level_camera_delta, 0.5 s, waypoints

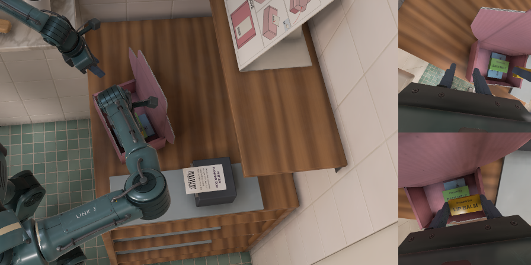R -44 1281 586, 23 97 12, 44 0 -90, 68. L -161 1259 759, 42 90 7, 43 -14 -89, 40. Base. Camera 2156, 10 91 41, 99 -11 0

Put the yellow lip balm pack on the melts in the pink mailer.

R493564532501500500492 L500500500 B500500500
